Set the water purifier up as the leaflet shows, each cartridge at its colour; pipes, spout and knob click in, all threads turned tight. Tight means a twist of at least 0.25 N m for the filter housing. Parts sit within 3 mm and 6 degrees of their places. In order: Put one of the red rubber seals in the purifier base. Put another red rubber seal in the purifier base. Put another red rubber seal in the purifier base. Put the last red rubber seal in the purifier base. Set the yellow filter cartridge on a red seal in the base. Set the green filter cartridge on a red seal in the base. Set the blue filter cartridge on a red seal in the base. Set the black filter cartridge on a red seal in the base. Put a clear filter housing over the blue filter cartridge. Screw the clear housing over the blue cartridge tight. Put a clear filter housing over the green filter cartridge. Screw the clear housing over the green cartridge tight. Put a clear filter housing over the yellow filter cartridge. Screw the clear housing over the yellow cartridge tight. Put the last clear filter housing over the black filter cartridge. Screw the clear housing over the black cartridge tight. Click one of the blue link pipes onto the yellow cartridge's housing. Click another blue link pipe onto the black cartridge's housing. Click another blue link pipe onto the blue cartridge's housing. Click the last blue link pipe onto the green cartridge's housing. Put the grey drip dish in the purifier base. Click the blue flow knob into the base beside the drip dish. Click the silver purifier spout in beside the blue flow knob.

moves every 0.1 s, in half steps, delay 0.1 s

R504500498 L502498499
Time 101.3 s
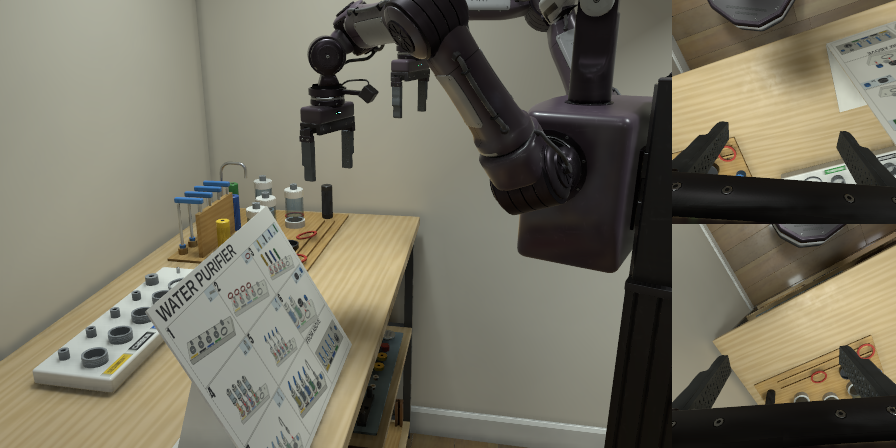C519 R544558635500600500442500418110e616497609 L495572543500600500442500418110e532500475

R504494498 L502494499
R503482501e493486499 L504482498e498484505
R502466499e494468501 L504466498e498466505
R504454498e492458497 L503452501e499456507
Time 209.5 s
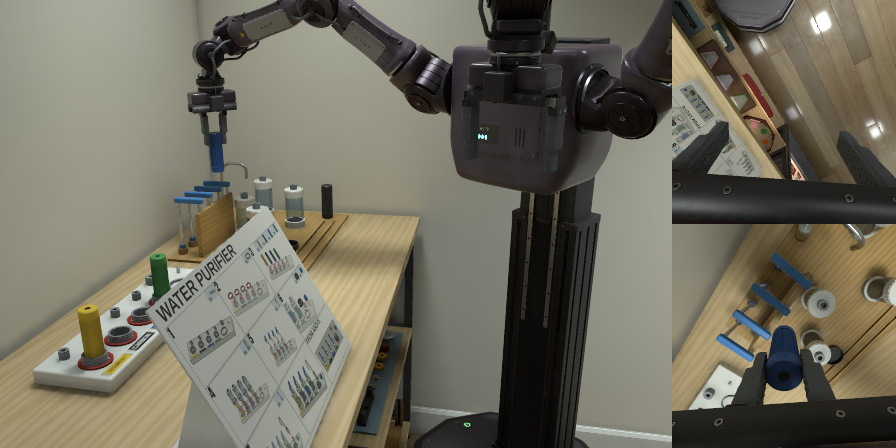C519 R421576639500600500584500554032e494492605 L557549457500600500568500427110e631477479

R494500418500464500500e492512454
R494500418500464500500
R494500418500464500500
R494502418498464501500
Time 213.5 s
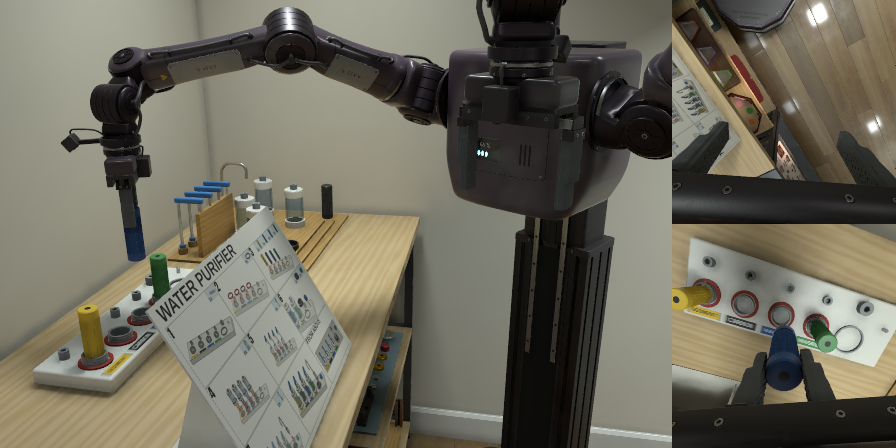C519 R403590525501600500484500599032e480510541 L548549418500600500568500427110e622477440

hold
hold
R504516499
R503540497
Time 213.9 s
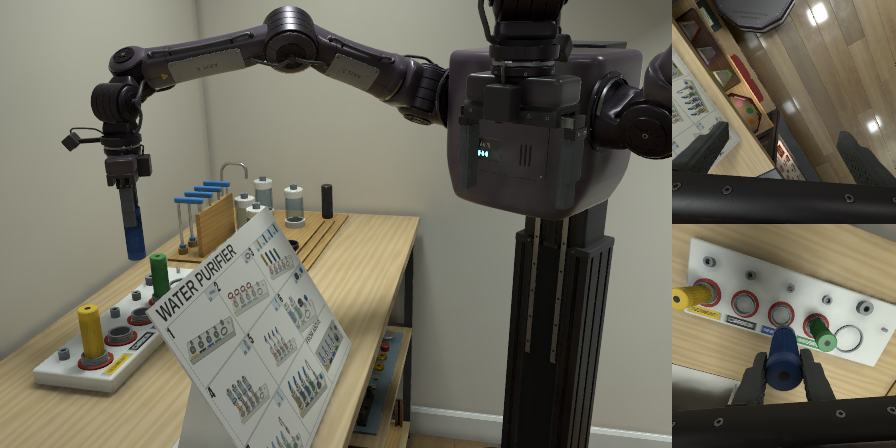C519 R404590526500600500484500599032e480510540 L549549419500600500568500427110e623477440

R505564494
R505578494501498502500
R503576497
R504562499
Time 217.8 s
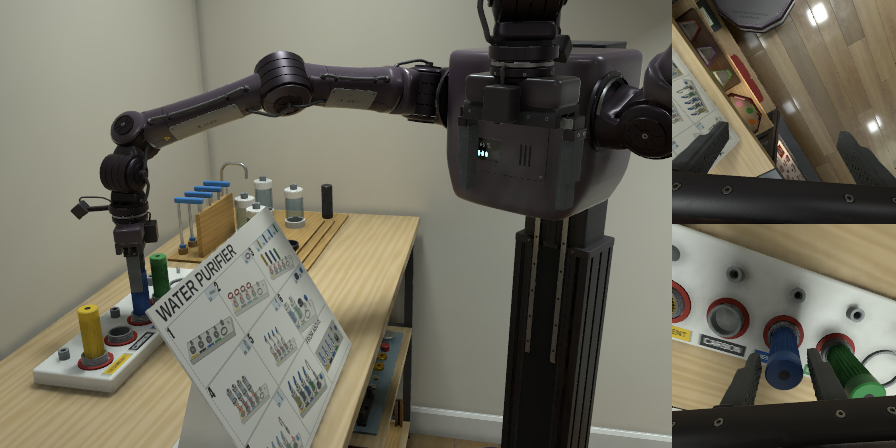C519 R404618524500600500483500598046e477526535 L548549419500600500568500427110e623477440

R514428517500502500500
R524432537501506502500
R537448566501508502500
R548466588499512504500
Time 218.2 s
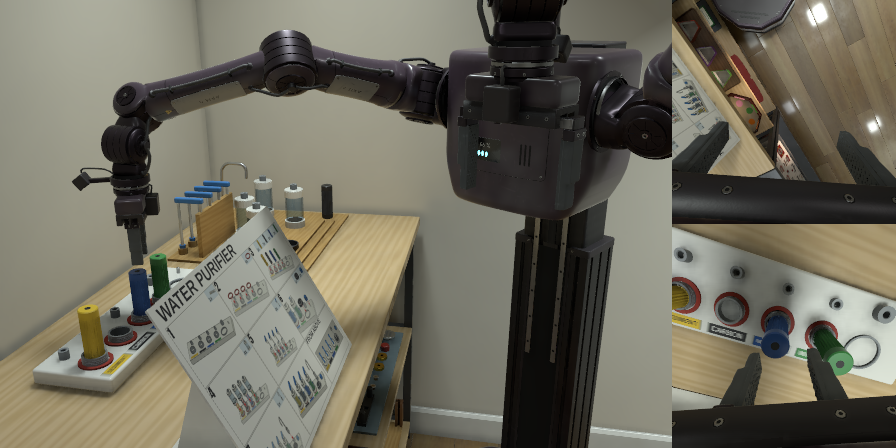C519 R406606528499600500485500599046e481517533 L549549419500600500568500427110e623477440

R549482598499514504500
R549492598499512504500
R549498598501512504500
R551500599501514504500
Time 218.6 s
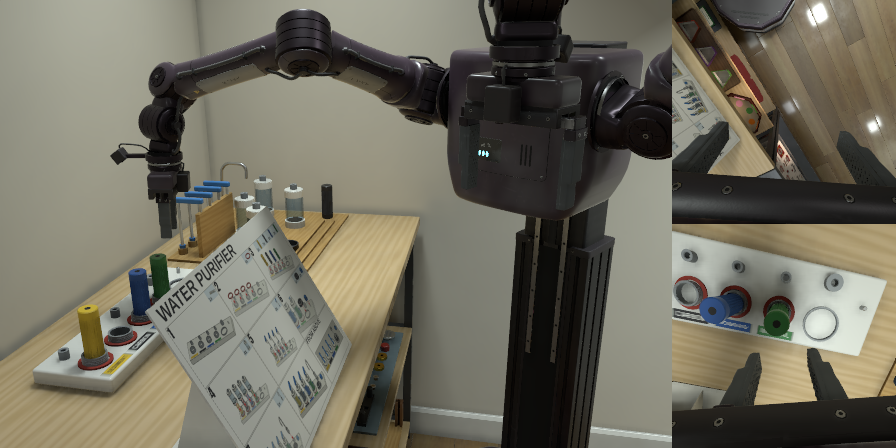C519 R417601551495600499495501600046e488510526 L549549419500600500568500427110e622477440

R551500599502514506500
R551498599502512506500
R551498597501512504500
R549500598499514504500
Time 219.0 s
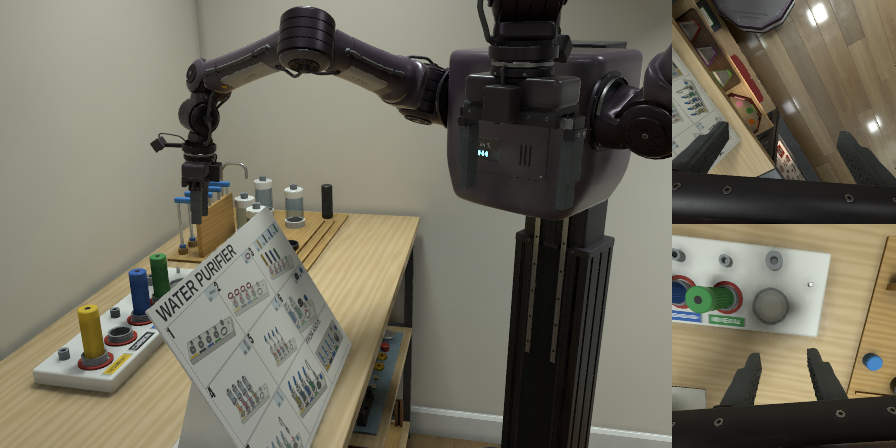C519 R427602571491600500504500600046e488509527 L549549419500600500568500427110e622477440

R549500598499514504500
R551500597501514504500
R551498597502512506500
R549498598502512506500
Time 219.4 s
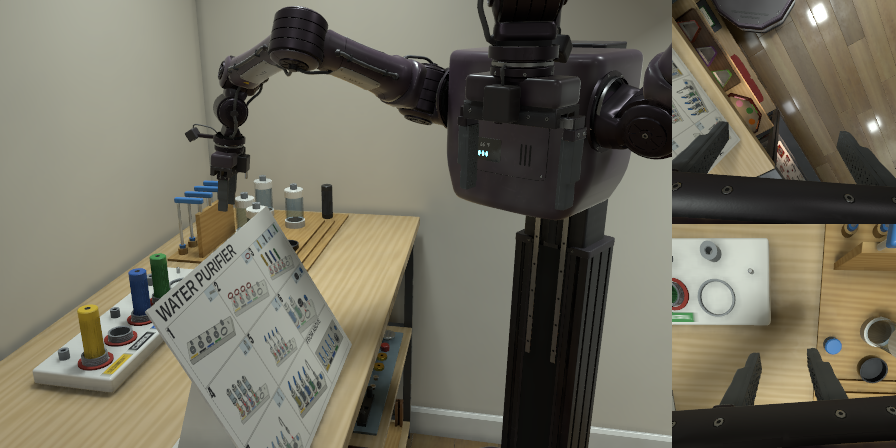C519 R438602595487599502516500599046e483509535 L549549419500600500568500427110e622477440

R551498599502514506500
R551498599501514504500
R549498598501514504500
R549500598504512505500
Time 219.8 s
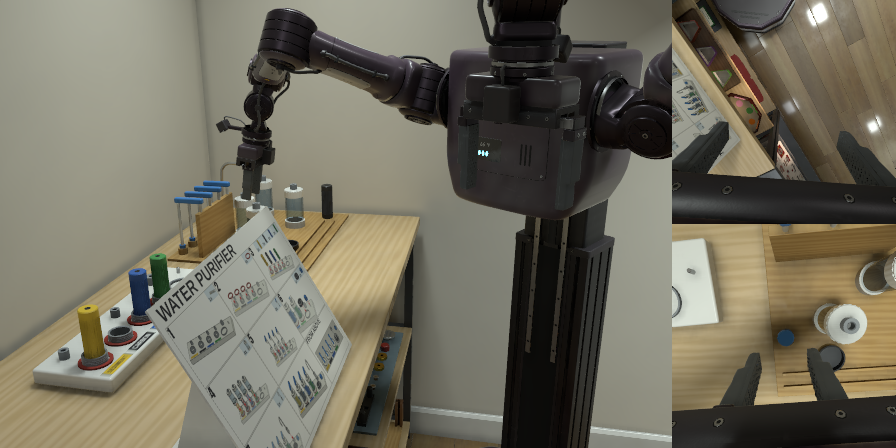C519 R448602614484599503524501597046e478510545 L549549419500600500568500427110e622477440

R551500597504512505500
R551500597502514506500
R551500597502514506500
R551500597502512506500e501500585
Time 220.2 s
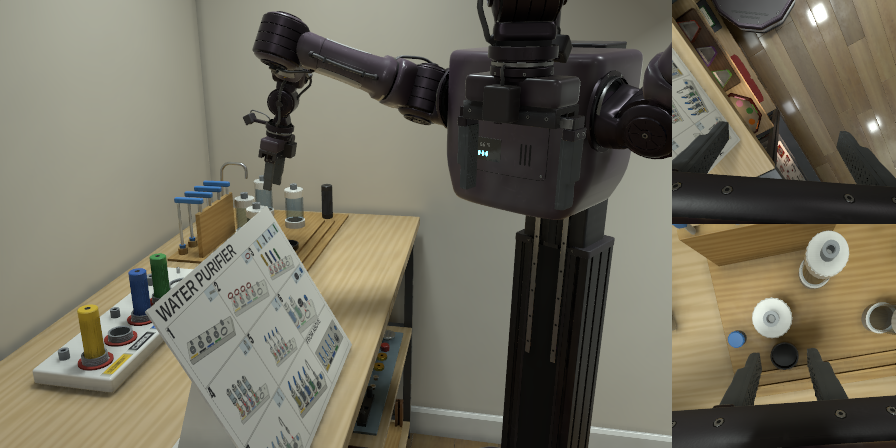C519 R458602636481598507534500594046e475511563 L548549419500600500568500427110e622477440

R551500599504514505500e513486590
R551502599503514503500e519490590
R551504597503512503500
R551506597504512505500
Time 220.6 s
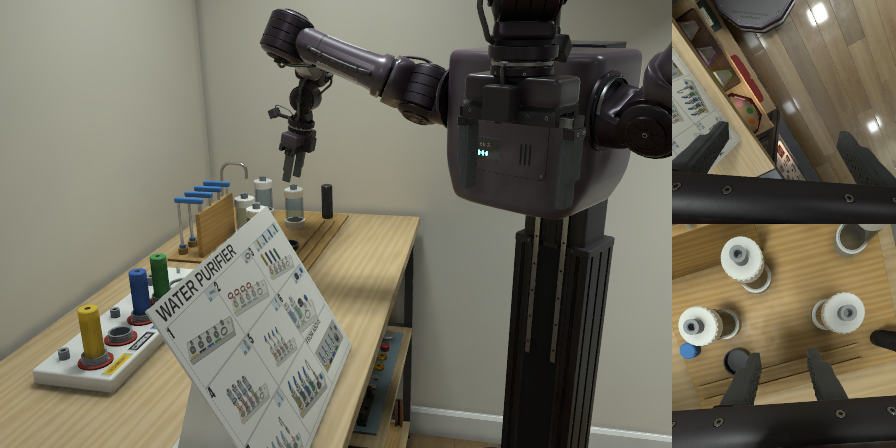C519 R469603658479597510543500590046e477510583 L549549419500600500568500427110e622477440

R549508598504514505500
R551510597504514505500
R551512597504514505500
R547516592504512505500
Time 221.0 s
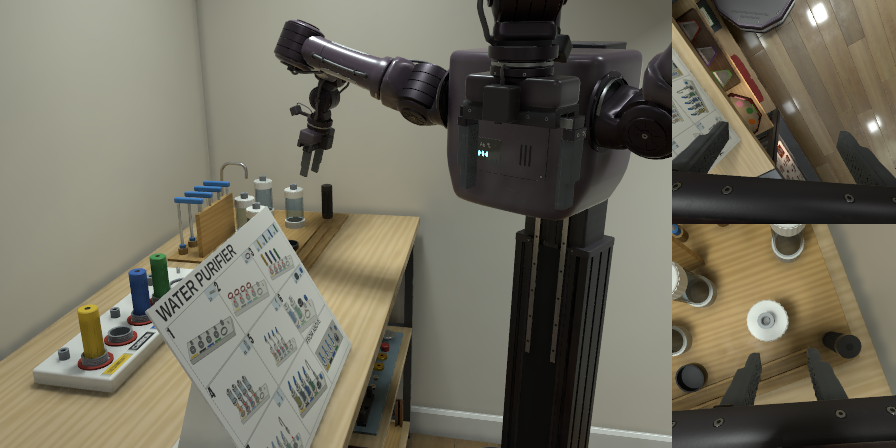C519 R481605682477596515553500585046e484518607 L548549419500600500568500427110e622478440

R541522577504510505500
R530526556503508503500
R515526529
R507520510
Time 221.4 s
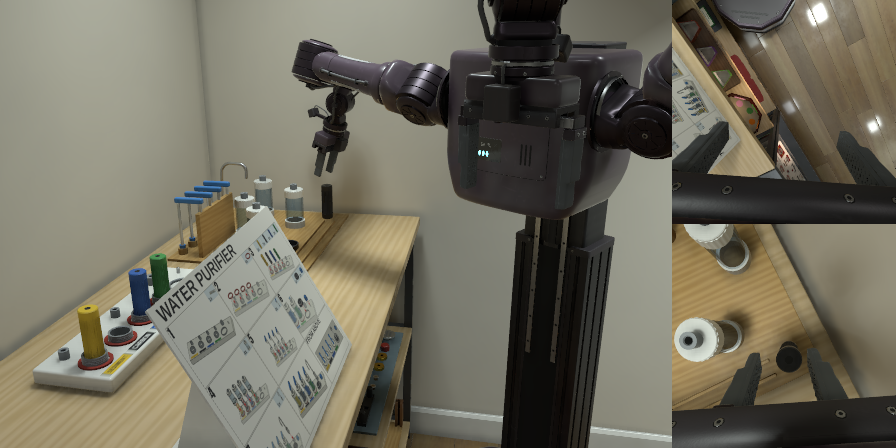C519 R488610697475595517559500581046e489526616 L549549419500600500568500427110e622478440

hold
hold
hold
hold
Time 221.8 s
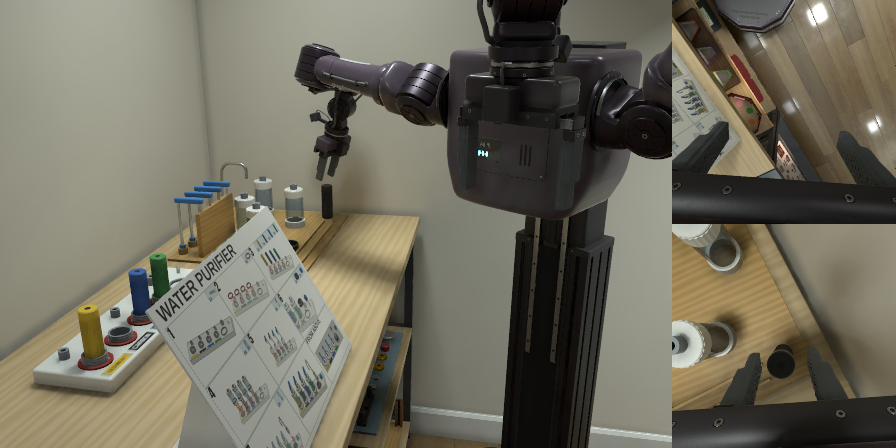C519 R489613698475595518559500581046e490528617 L549549419500600500568500427110e622478440

hold
hold
R502500499
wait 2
R505508494
R507518489
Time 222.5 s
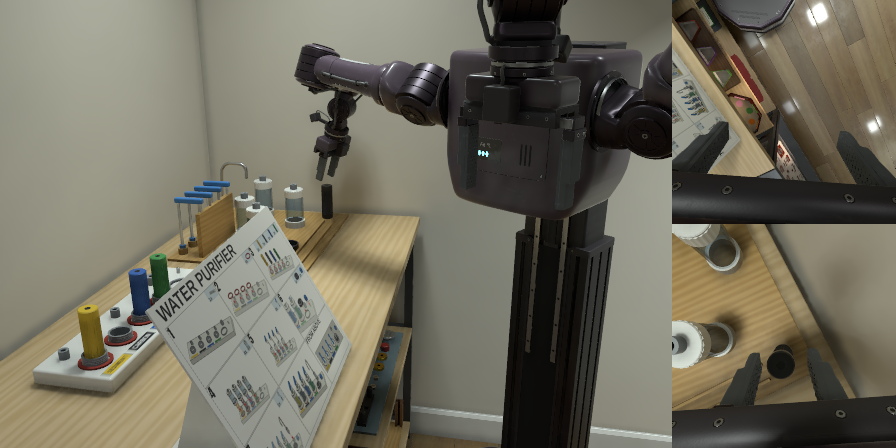C519 R489613698475595518559500581046e490528617 L549549419500600500568500427110e622478440

R505526490
R504530493
R505534496
R504534499
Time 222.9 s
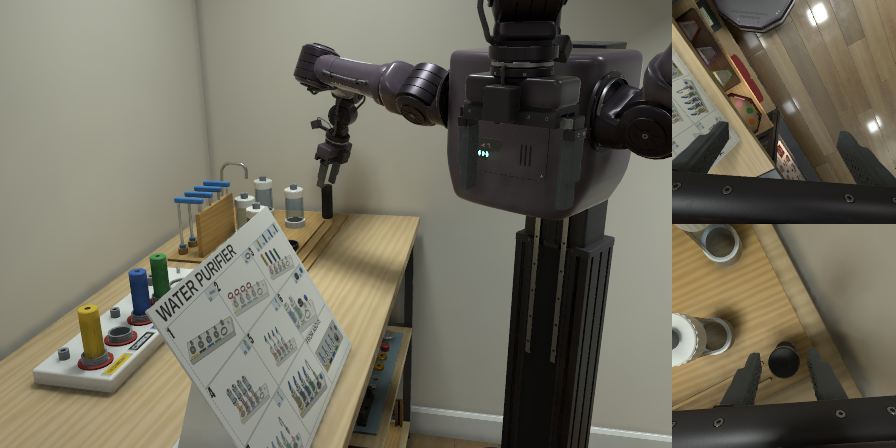C519 R489619696475595518559500581046e489528617 L549549419500600500568500427110e622478440

R502526501
R502518499
hold
R504500499
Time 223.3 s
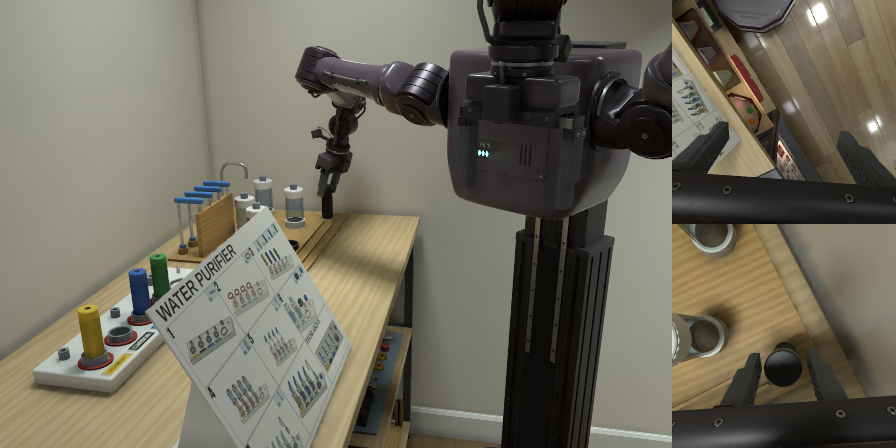C519 R489626696475595518559500581046e490530618 L549549419500600500568500427110e622478440

hold
R502498501501500502460
R502498501501500502460
R502498499500500500460
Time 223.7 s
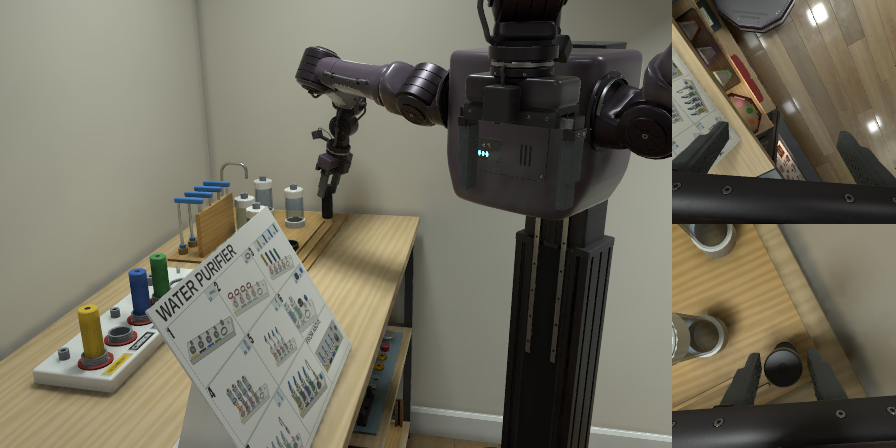C519 R490626696475595518559500581046e490530618 L549549419500600500568500427110e622478440

hold
hold
R502498499500500500464
hold
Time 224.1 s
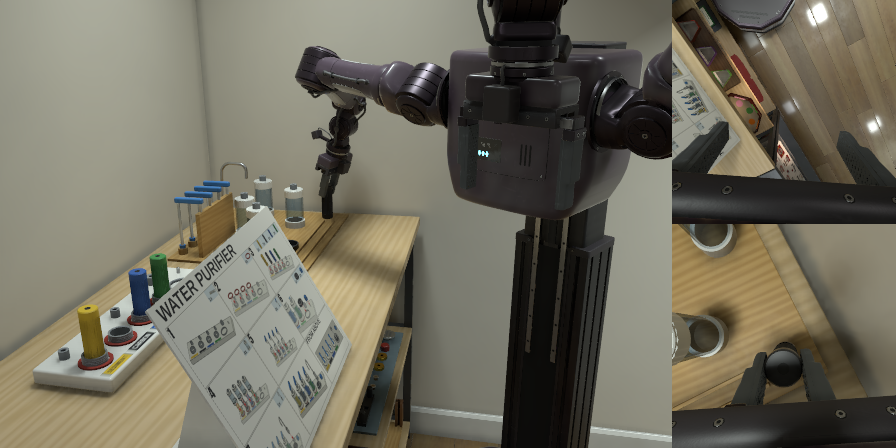C519 R489625696475595518559500581032e490529618 L549549419500600500568500427110e622478440

hold
hold
hold
hold
R504498501
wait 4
Re502492501
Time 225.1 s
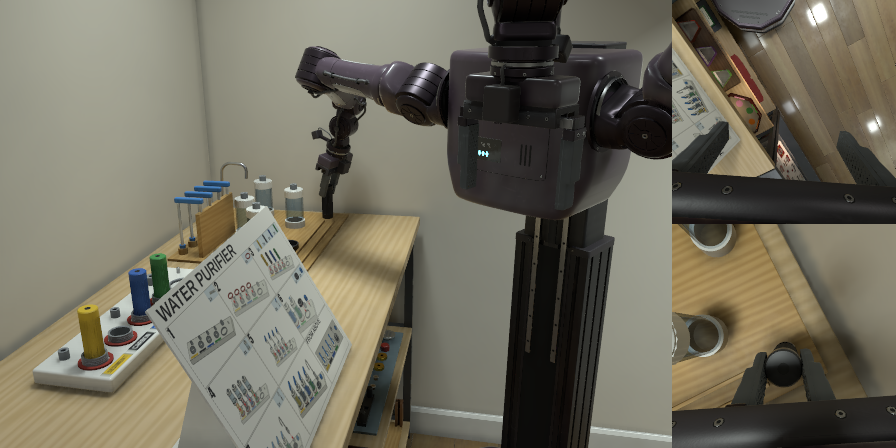C519 R490625696475595518559500581032e490530618 L549549419500600500568500427110e622478440

Re508482506
hold
Re507486504
hold
